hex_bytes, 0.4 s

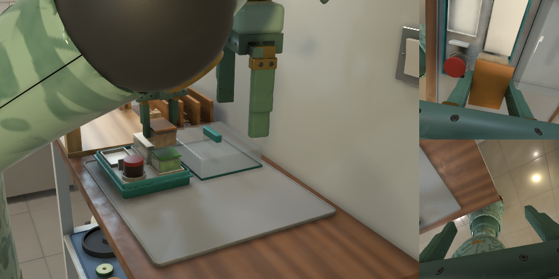R 37 181 544, 0 100 0, 26 0 -97, 110. L -100 380 989, 1 100 -1, 88 0 47, 49. Base. Camera 503, 0 38 93, 100 -1 0

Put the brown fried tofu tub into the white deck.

800800800800800800000B9954A887800800800935800800800
